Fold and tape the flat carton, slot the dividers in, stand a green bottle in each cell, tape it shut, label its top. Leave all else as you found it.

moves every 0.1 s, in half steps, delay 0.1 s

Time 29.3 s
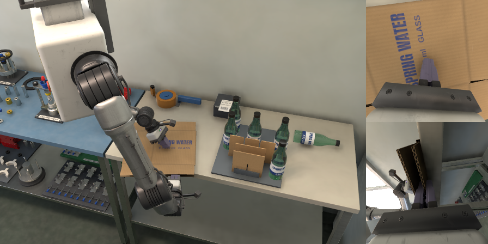C541 R484793503507500600503600499003e471720421 L474788538549585481462501407000e374723556

hold
L494466506
R500496504500500496500 L493424520498500500540
R498490504498500476500 L499410542498500498540
R496480502495500456500 L504420552498498498540
R496476498494500445500 L511438569498494494540
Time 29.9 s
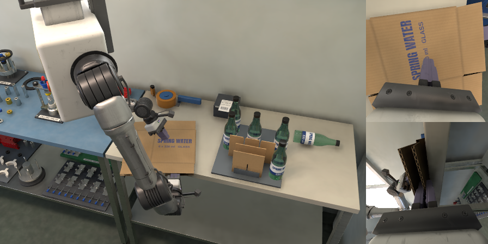C541 R484792504506499600511599500003e471720421 L473776543550585480462500407000e370722561

R494478498494500441500 L514454583497492492539
R490480499494500439500 L517464598495490490500e496484554
R488482501495500437500 L519468602495490488500
R484484499495500437500 L519470600497490488500
R482484501494500439500 L519470602497490490500
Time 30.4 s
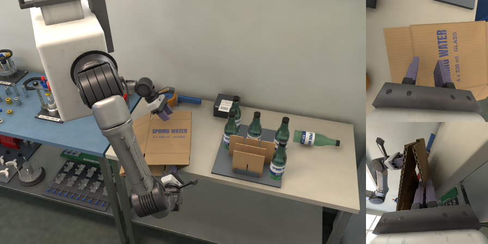C541 R482785503507500600558581496003e468718412 L476763566558580481469500405041e368718575

R480486501494500439500 L519468600497490490500
R480488501495500437500 L517468602497490490500
R478492500495500437500 L517470600497490490500e505480546
R478494500494500439500 L517472594497490490500
R476496500494500439500 L510482557
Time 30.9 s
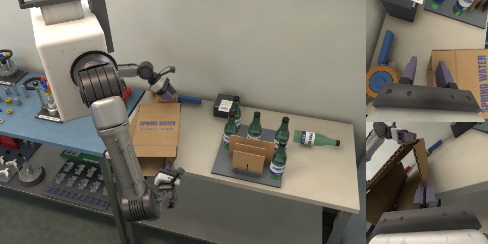C541 R476781504507499600594534494003e460719407 L482753597568572485479499402044e370711593

R476498500492500439500 L503494520500498498500
R474500500492500439500
R474504500492500439500
R476508502492500439500e476502500
R476510502492500441500
